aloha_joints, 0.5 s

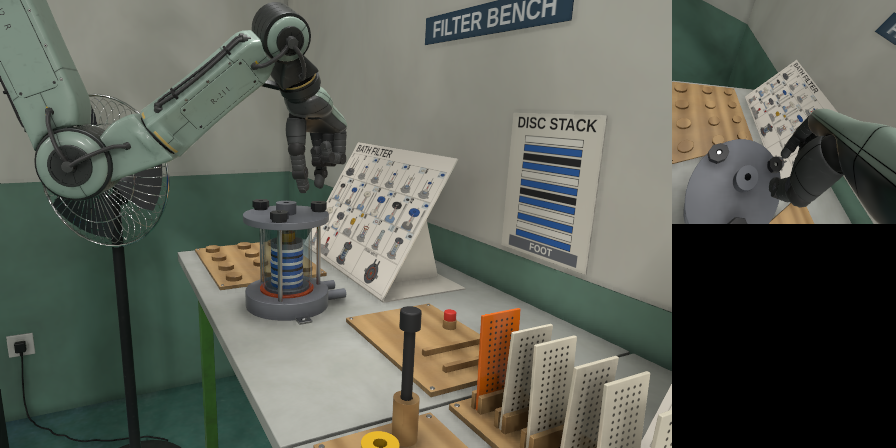R joints -15 12 118 30 -104 -41, 498 228 222, 0 -1 -100, 34 94 0, 21, tips 19 28 148, 20 84 150, 8 52 89, -14 48 79. Torso joints 769. Base. Camera 657 -651 353, -13 97 -23, 99 13 1
[-0.264, 0.206, 2.052, 0.529, -1.816, -0.718, 0.18, 0.019, 0.028, 0.148, 0.020, 0.084, 0.150, 0.008, 0.052, 0.089, -0.014, 0.048, 0.079, 0.769, 0.000, 0.000, 0.000]

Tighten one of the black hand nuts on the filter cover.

[-0.264, 0.309, 1.858, 0.665, -1.906, -1.020, 0.18, 0.018, 0.028, 0.148, 0.020, 0.084, 0.150, 0.008, 0.052, 0.089, -0.014, 0.049, 0.079, 0.769, 0.000, 0.000, 0.000]
